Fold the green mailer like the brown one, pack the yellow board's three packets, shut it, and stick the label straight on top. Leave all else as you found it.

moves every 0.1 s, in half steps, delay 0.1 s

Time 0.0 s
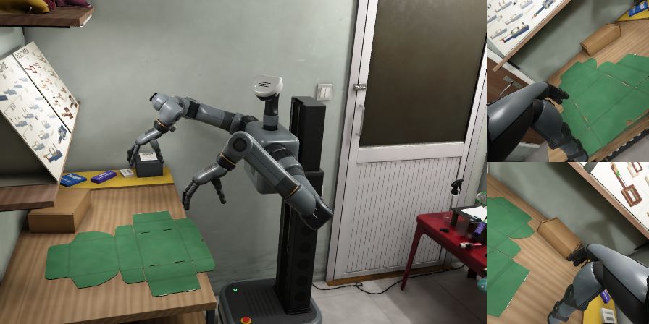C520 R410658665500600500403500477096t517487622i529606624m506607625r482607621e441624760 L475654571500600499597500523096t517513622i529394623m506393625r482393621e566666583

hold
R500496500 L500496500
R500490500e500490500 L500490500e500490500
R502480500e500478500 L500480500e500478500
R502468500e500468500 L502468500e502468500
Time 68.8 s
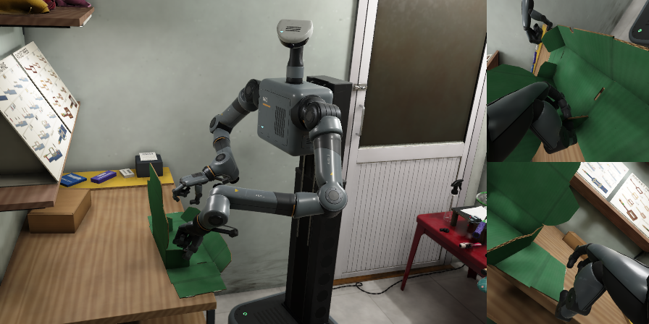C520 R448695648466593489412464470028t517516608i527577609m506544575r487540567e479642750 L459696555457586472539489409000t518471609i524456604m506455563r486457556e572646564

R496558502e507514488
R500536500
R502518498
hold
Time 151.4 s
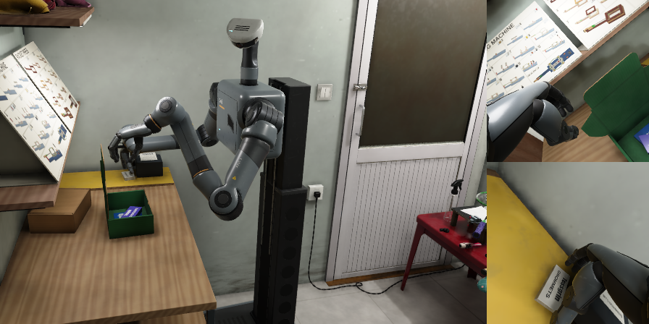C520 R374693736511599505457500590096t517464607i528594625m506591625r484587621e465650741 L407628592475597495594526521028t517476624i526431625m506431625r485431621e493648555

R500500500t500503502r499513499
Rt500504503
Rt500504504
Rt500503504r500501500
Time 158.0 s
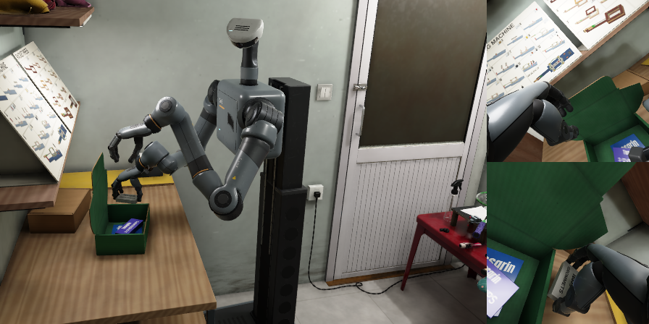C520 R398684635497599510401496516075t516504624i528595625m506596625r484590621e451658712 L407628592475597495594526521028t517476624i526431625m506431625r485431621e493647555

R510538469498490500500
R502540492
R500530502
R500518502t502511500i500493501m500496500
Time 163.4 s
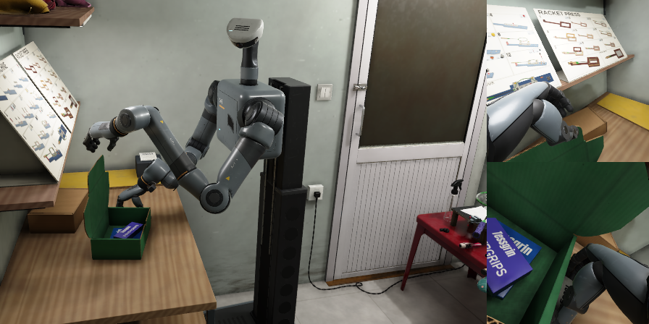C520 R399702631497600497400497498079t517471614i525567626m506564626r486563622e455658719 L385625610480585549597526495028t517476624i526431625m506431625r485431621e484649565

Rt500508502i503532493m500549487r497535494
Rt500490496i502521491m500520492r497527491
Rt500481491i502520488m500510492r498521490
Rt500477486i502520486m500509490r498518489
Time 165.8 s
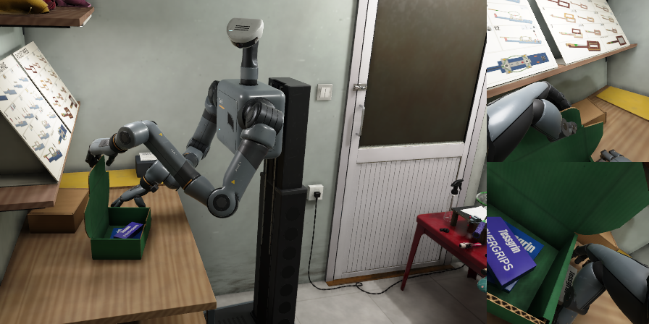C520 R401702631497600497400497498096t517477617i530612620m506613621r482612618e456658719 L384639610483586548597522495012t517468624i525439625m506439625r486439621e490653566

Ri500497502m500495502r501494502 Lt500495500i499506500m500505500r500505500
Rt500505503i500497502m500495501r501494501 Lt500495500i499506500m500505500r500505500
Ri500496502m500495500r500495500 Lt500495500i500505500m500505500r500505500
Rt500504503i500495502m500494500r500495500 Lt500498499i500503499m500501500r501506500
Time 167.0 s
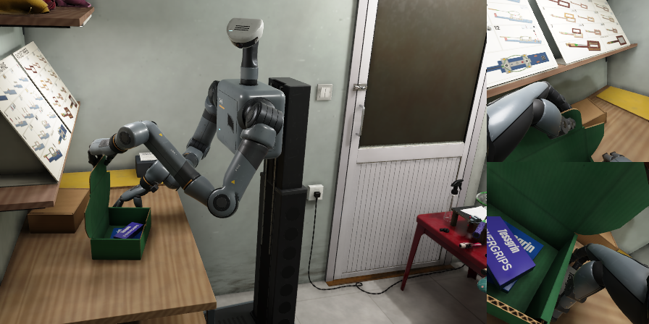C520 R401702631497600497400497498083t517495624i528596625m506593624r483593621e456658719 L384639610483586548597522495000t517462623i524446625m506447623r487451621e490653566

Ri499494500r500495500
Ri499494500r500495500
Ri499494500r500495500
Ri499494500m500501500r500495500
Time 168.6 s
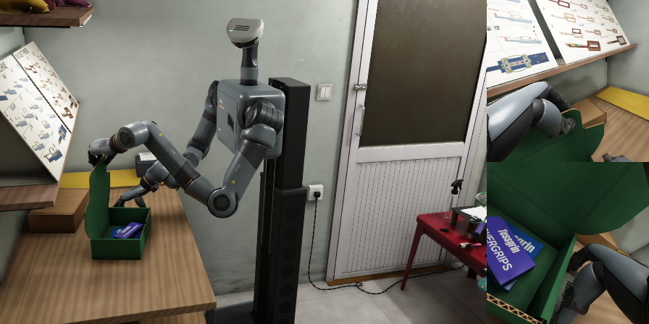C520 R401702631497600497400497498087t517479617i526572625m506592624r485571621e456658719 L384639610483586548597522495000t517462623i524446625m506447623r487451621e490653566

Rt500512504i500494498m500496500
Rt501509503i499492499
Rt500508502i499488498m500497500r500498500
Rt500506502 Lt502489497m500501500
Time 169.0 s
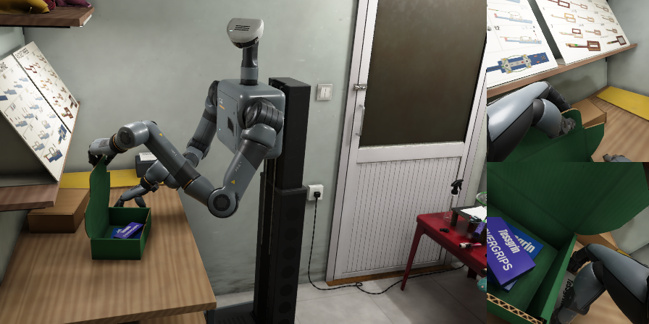C520 R401702631497600497400497498080t517485620i526576625m506588624r485577621e456658719 L384639610482586548597523495000t517462623i524446625m506447623r487451621e490653566

R504492504e496496508
R510476509
R517460511
R521448513 L502498502
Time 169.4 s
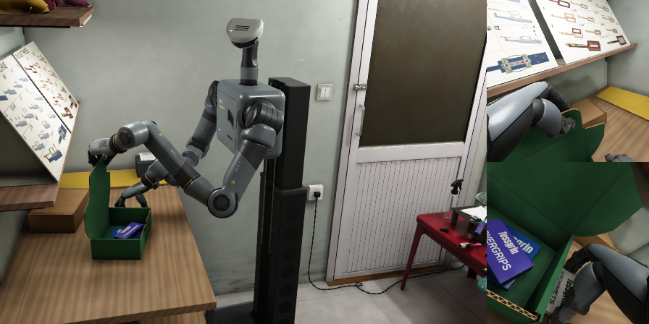C520 R402698632497600496400497498079t516485620i526575625m506586624r485575621e455657720 L384639610483586548597522495000t517462623i524446625m506447624r487451621e490653566

R519440511t501505501
R512438509
R506438506e488494499
R502436506e482494497
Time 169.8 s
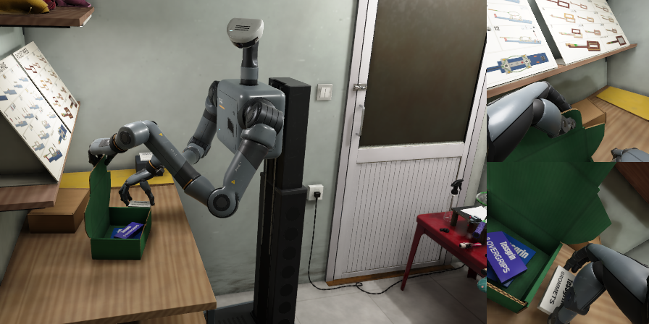C520 R406686634497600496400496498079t517485620i526575625m506586624r485575621e456657722 L384639610483586548597523495000t517462623i524446625m506447624r487451621e490653567

R500452504
R500478502
hold
hold
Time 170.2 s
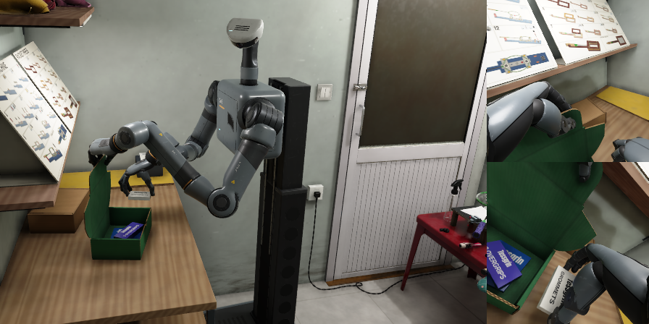C520 R406678635497600496400497498079t517485620i526575625m506586624r485575621e454656721 L384639610483586548597522495000t517462623i524446625m506447624r487451621e490653567

Rt502504501
Le499490480
Le501474446
L502500500e502458426
L502500500e502448424
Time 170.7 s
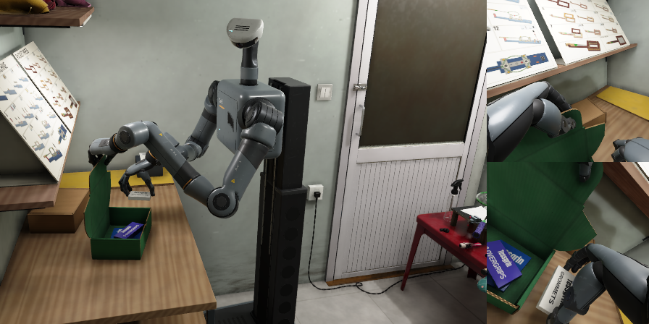C520 R406678635497600496400497498080t518484620i526575625m506586624r485575621e454657721 L384639610482586548597523495000t517462623i524446625m506447624r487451621e490651561

L502500500500502498500e500444430
Le500440434
Rt499504501i499488498 L500500502e499436440
L500502502e499432446
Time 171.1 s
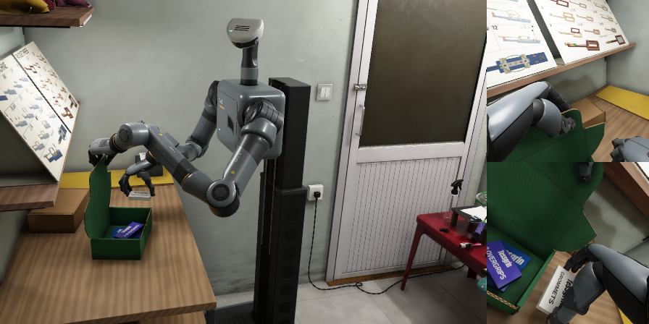C520 R406678635497600497400497498080t518484620i526575625m506586624r485575621e454656721 L384639610483586548597522495000t517462623i524446625m506447624r487451621e490639546

Le499430450
L502502500e496432458
Lr500503498e496432466
L500502502e494438474
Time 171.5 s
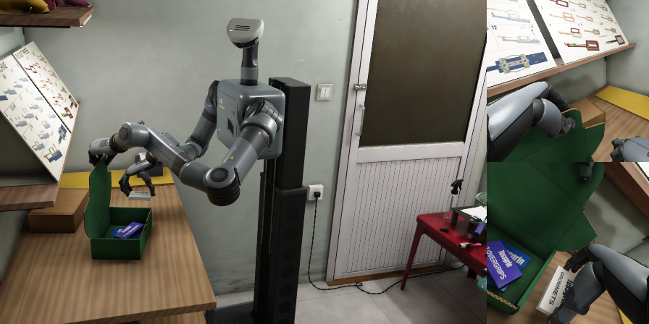C520 R406678635497600497400497498080t517484620i526574625m506586624r485575621e454656721 L384639610483586548597522495000t517462623i524446625m506447624r487451621e490624535

R494500502500502500500 L495502516500496500500e486470493
R488502505500506500500 L492502530500492498500e479506513
R486502507500508500500 L490504539500490498500e475522523
R485502509500510500500 L488502539500490500500
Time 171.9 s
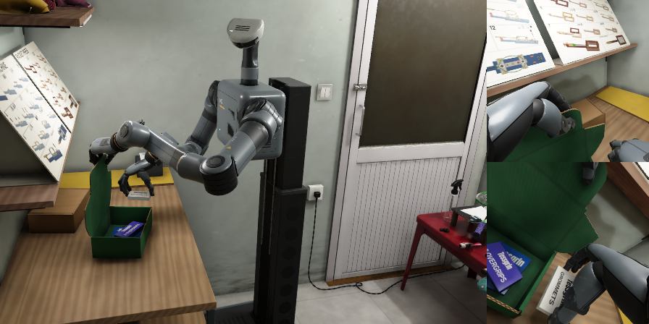C520 R405678635496600497400496500080t517484620i526574625m506586624r485575621e453656721 L384639613482586548598522498000t517462623i524446625m506447624r487451621e487617533

R483500509500510500500 L490502539500492500500
R484502507500508500500 L490502539500492500500
R486502505500508500500 L490502537500490500500
R486502507500508500500 L490502537500490500500
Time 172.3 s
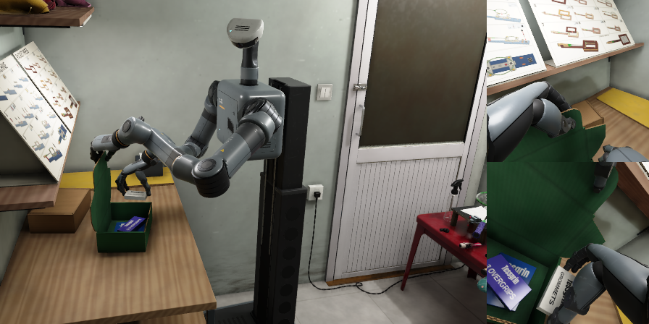C520 R401678637496600497400497507080t517484620i526574625m506586624r485575621e453657720 L381639621479586547597522504000t517462623i524446625m506447624r487451621e481621539

R486500507500510500500 L490502539500492500500
R486500507500508500500 L488502539500492500500
R490500503500506500500 L488502539500490500500
R496502502 L490502539500490500500
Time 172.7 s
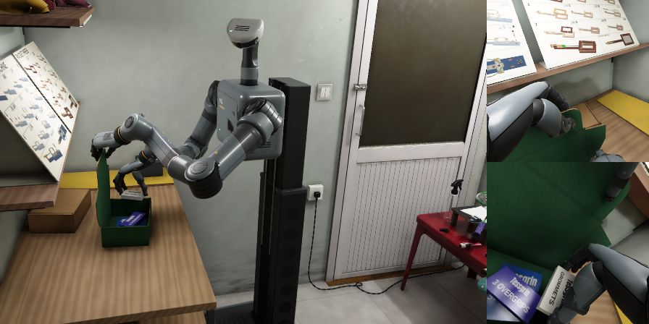C520 R398678638496600497401497513080t517484620i526574625m506586624r485575621e453657719 L379639629476586546597522510000t517462623i524446625m506447624r487451621e476625545

L490502539498490500500
R500500502 L490502537498492500500
L488502537500492500500
L490502535500492500500
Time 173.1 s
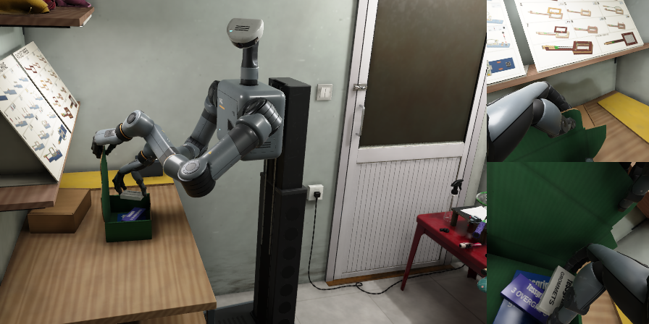C520 R398679638496600497401497515080t517484620i526574625m506586624r485575621e453657718 L376639637473586544596522516000t517462623i524446625m506447624r487451621e470627552

L493502524500494500500
hold
hold
hold
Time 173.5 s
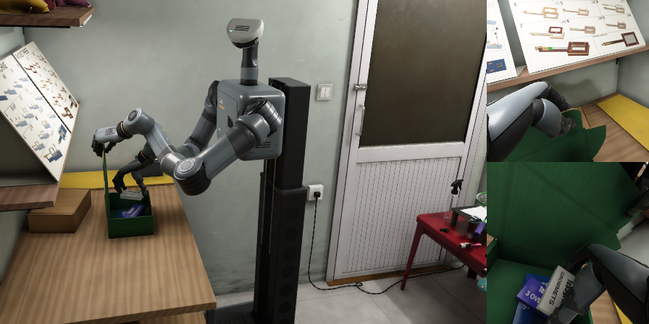C520 R398679639496600497401497515080t517484620i526574625m506586624r485575621e453657718 L375639642471586543595522520000t517462623i524446625m506447624r487451621e467628557

R496524492500506500500
R495548486500510500500
R497554488
R498550494e506502502
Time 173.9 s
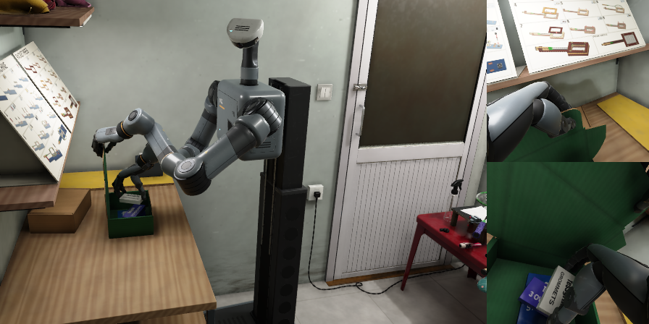C520 R397684637496600498402497519080t517484620i526574625m506586624r485575621e454658717 L375639642471586543595522520000t517462623i524446625m506447624r487451621e467628557

R500540500500502502500e504500506
R500528500i499492499
R500514500t500501500i500497500
Rt500499500i500501500m500501500r500501500
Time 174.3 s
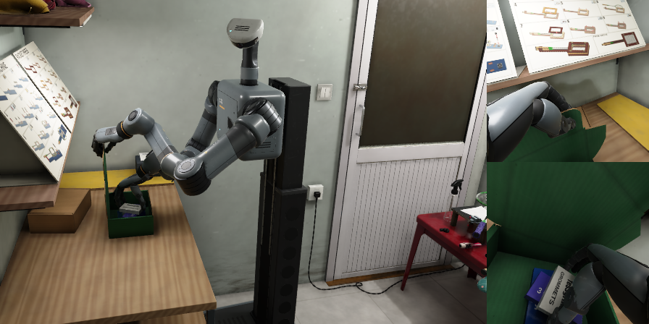C520 R397692636495600498402496520080t517484620i526575625m506586624r485575621e455658717 L375639642471586543595522520000t517462623i524446625m506447624r487451621e467628557

Rt500498499i500501500m500502500r500502500
Rt500498499i500502500m500503500r500503500
Rt500498498i500502500m500503500r500503500
Rt500494497i501507499m500507500r499507500
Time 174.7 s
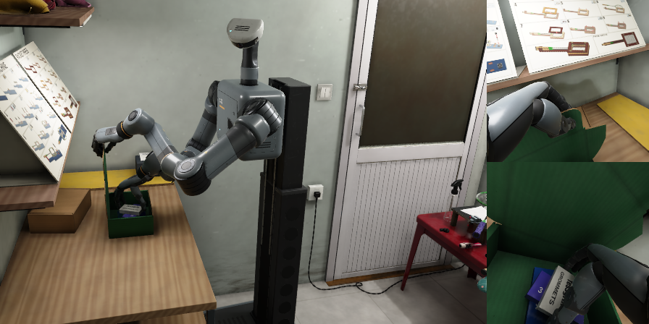C520 R397693636495600498402496520085t517481619i526577625m506588624r485577621e455658717 L375639642471586543595522520000t517462623i524446625m506447624r487451621e467628557

Ri501512499m500513500r499513500
Rt500497499i502516500m500514500r499516500 Lt500490496m500502499
Rt500501500i501514500m500510500r498518500
Rt500503501i501513500r499515500
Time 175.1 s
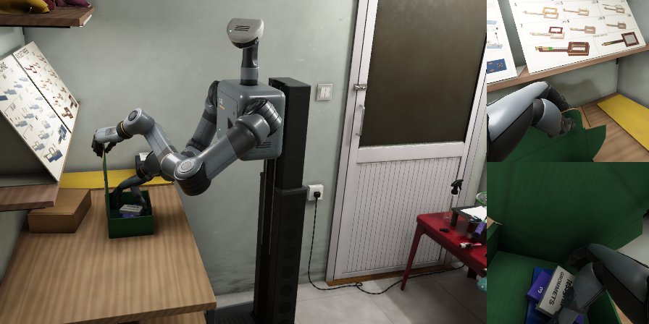C520 R397693636495600498402496520096t517477616i528591625m506602624r483592621e455658717 L375639642471586543595522520000t517462623i524446625m506447624r487451621e467628557

Rt500504502r499509500
Rt500504502r500504500
Rt500504502i500503499
Rt500504503i500502500
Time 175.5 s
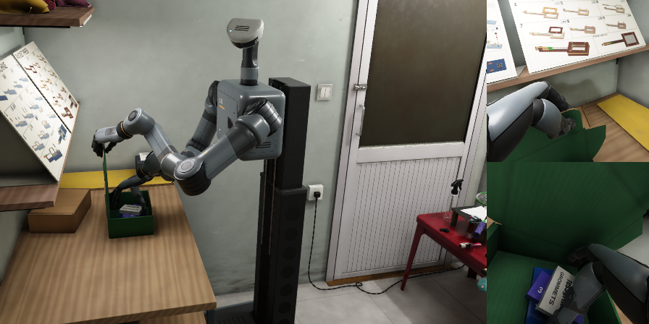C520 R397693636495600498402496520096t517481618i529601625m506604624r482603621e455658717 L375639642471586543595522520000t517462623i524446625m506448624r487451621e467628557

Rt500505503i500502500
Rt500503502
R500494500 Lt501486496i499510496m500503499
R502458500 Lt503477491i499516493m500505497r500504498
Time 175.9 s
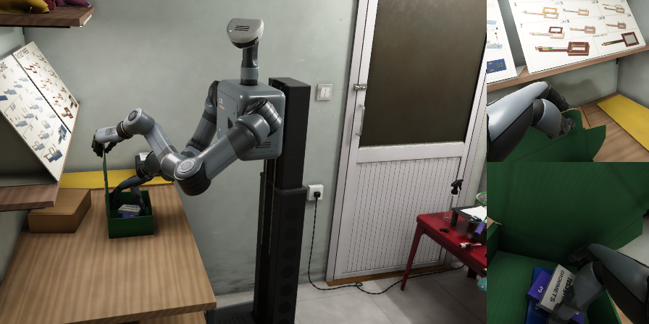C520 R397693636495600498402496520096t517485621i529604624m506604624r482604621e455658717 L375639642471586543595522520000t517462623i524446625m506448624r487451621e467628557

R506424504500496498500t500504501i500498500m500497500r500498500 Lt503473488i499518491m500506496r500505498
R509432519498484498500t500509502i499492500m500491500r501493500 Lt503472487i498519491m500507496
R508460535498472498500t500512502i499488500m500488500r501489500e502480560 Lm500507497r500505497
R510480543498466498500t500511501i499488500m500488500r501489500e510472577
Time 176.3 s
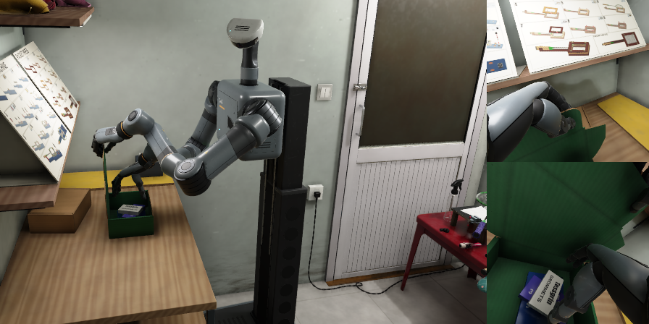C520 R399680639497600496401497512090t517491623i528598625m506599624r483599621e454658719 L375639641471586543595522520000t517461623i524446625m506448623r487451621e467628557

R507486547498464498500t500513500i499488500m500488500r501489500e515466581
R505490544498464498500t500512500i499495500m500489500r501489500e517462581
R504488542496464498500t500507500i500495500m500495500r500496500
R500488542496464496500t500506500i500496500m500496500r500496500
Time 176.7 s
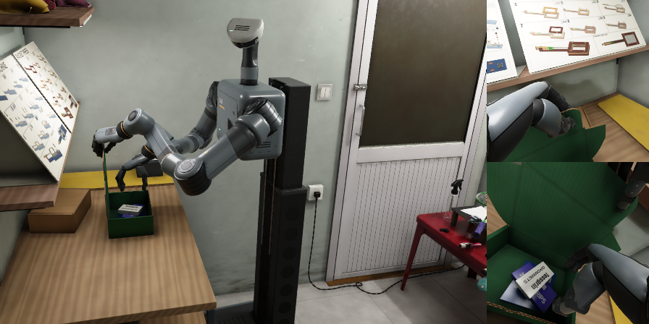C520 R400677648499600494401498485062t517506623i527586625m506584624r484585621e457651736 L375639641471586543595522520000t517461623i524446625m506448624r487451620e467628557

R496488542498462496500t500504500i500497500m500499500r500497500
R492488540498462498500t500513500i500494500m500496500
R492488540498464498500t499501500i500499500m500499500
R492488540498464498500t499500500
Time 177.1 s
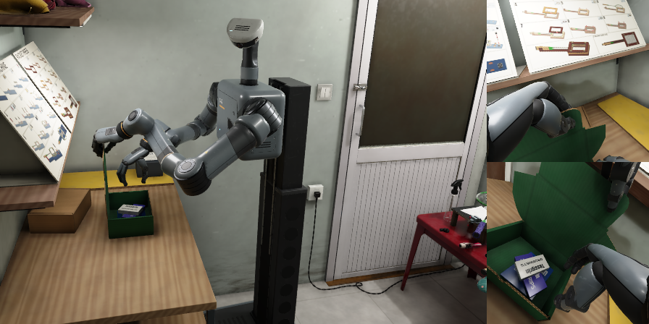C520 R399675657503600493409500458050t517514624i527581625m506581624r484582621e460640750 L375639641471586543595522520000t517461623i524446625m506448624r487451620e467628557

R492488540496464498500m500501500
R492488540496464496500
R492488540498464496500
R490488539498466496500
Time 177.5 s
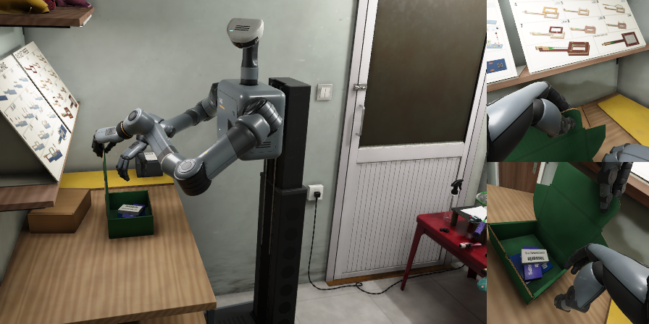C520 R397672666508599492424500435053t516512624i527581625m506582624r484582621e461625761 L375639641471586543595522520000t517461623i524446625m506448624r487451620e467628557

R488488539496470496500
R482488539494480494500
R474486539492494494500e499458510
R464486540489508489500
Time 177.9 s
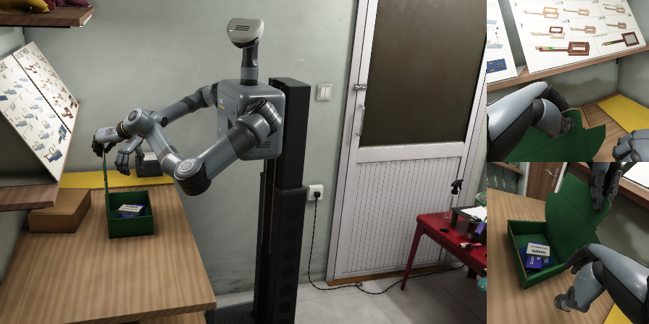C520 R394669674512599490437500422053t516512624i527581625m506582624r484582621e460611766 L375639641471586543595522520000t517461623i524446625m506448624r487451620e467628557

R456488539489520487500
R444488527487526487500
R433488512487528487500
R420490491487528487500
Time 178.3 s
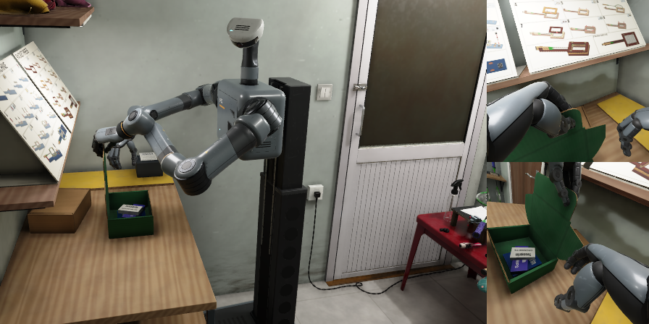C520 R384666681518596479426499432053t516512624i527581625m506582624r484582621e460608766 L375639641471586543595522520000t517461623i524446625m506448624r487451620e467628557

R411492475487526489500
R406492464486526491500
R406492458484524491500
R420494455484520493500 L500504500
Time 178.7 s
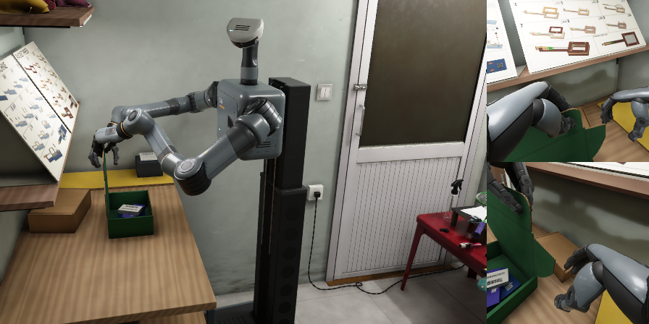C520 R365664675521591465415500448053t516512624i527581625m506582624r484582621e449616759 L375639641471586543595522520000t517461623i524446625m506448624r487451620e467628557

R443496453484514493500 L500506500500502500500
R477498449484506493500 L500510500
R507500446484500493500 L500512500500502500500t504473488i498520491m500507496r500504498
R526502461486498493500
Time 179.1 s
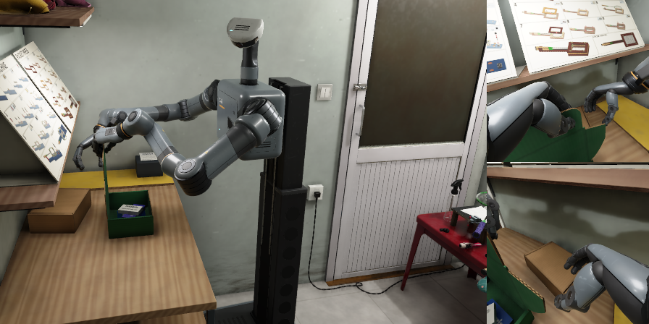C520 R356663663524585453411500455053t516512624i527582625m506582624r484582621e440624749 L375639641471585543596522519000t517460623i524446625m506448624r487451620e467628557

R535504480486498493500
R542504496484502493500 L498512500498492498500
R546504505484504493500 L498512500498486498500e495504510
R530502506490504495500t501499500 L500512500
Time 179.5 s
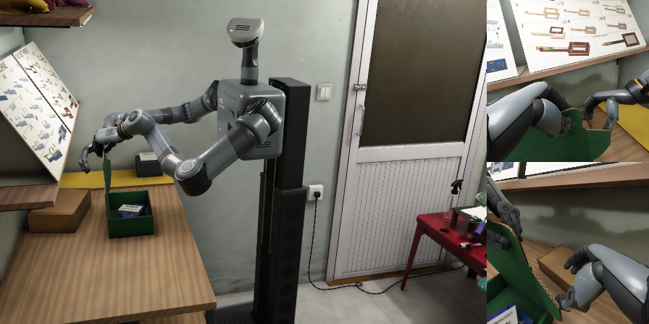C520 R364663659528578444411500455052t516513623i527582625m506582624r484582621e443627750 L375639641470585542595522522000t517461623i524446625m506448623r487451620e468628557

hold
Rt501495500 L496512500
hold
R500502500t502494500
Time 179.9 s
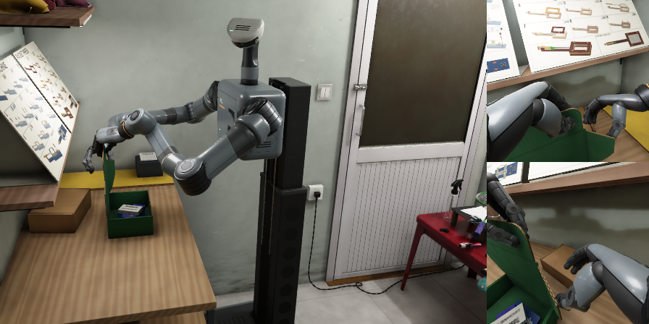C520 R366663660528576441410500456051t516514623i527582625m506582624r484582621e447627753 L375639641469585542594522524000t517461623i524447625m506448623r487450621e467628558

hold
hold
R520502495490504495500t501494500 L498512500500490498500
R541506488480508491500t500500501i500497500m500497500r500497500 L500512500500482498500
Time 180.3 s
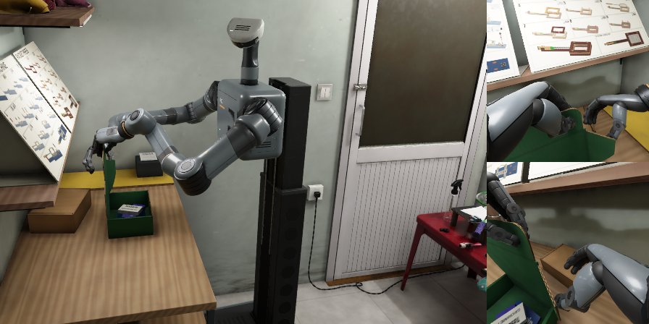C520 R367664660528576441410499456052t517513623i527582625m506582624r484582621e447627753 L375639641469585541594522525000t517461623i524447625m506448623r487450621e467628558

R545506479475512489500t500505500i500495500m500495500r500495500
R538506470475516489500
R524510459477518491500t500504500i500495500m500495500r500495499 L496512500498502500500
R513512453478516493500t501504500i500495500m500495500r500494499 L496512500500508500500
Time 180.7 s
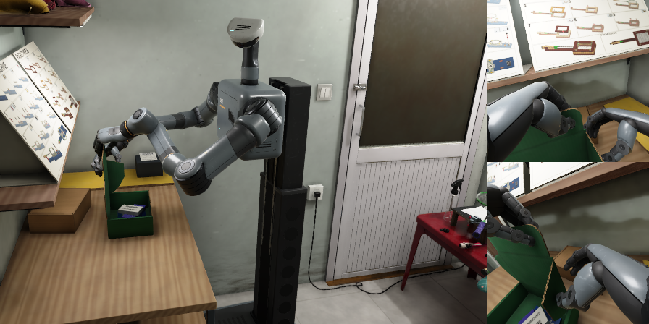C520 R376664655527562426406500466044t516516623i526577625m506577624r485578621e455632755 L375639641466585539593522531000t517461623i524447625m506447624r487448621e467630560

R503510450484512495500i500495500m500495500 L496512500500512498500
R495504452492508498500t501504500i500495500m500495500r500495500 L496512500500512498500
R490502459496504498500t501499500i500495500m500495500r500496500 L496512500500512498500
R488502467i500495500m500495500r500496500 L498512500500510498500
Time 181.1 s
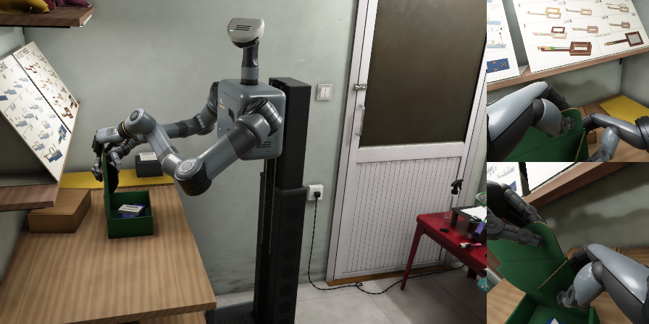C520 R376665645523553419404500473036t516519623i526571625m506571624r485571621e458639750 L375639641470585542595523523000t517460623i524446625m506448624r487450621e467629558

R487502475i500495500m500495500r500496500 L498512502498508500500
R489500483t501500500i499495500m500495500r500496500 L498512502498506500500
R490500491i499495500m500495500r500496500 L498512502500504498500
R492502498i499495500m500495500r500496500
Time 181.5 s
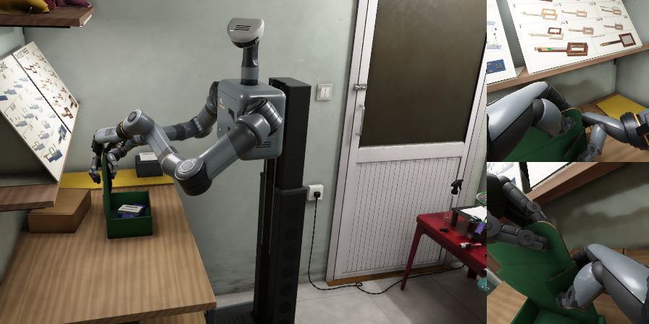C520 R374665640523553418404500473033t516515623i525565625m506565625r486567621e455642746 L375639641472585543596523517000t517460623i524446625m506448623r487451620e468628556

Ri499494500m500495500r500496500
R498502500i499494500m500495500r500496500
R500500500i499494500m500495500r500496500
R502500502i499494500m500495500r500496500
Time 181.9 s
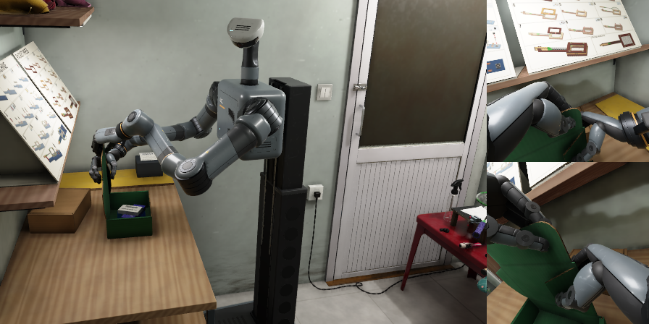C520 R374665640523553418404500473027t516515623i525558625m506559625r486562621e455642745 L375639641472585544596523517000t517460623i524446625m506448623r487451620e468628556

R504502502i499494500m500495500r500496500
R504502502m500495500r500496500
R504502500t501507500i500497499m500500499r501494500
R504502502t501517498i499494497m500498498r501491500
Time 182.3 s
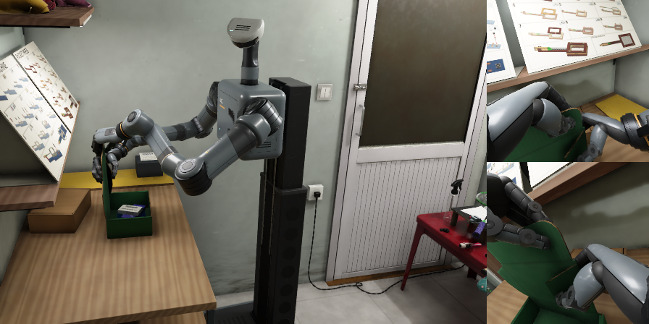C520 R375665641523553418404500473021t516516623i524552625m506553625r487557621e456642746 L375639641472585544596523517000t517460623i524446625m506448623r487451620e468628556

R504502502t502527494i499489494m500496497
R504500504t502528492i499487493m500495497r500496500
R504500508t501513496i500498498m500504500r499507501
R503500512t500494501i501514501m500515502r499517502
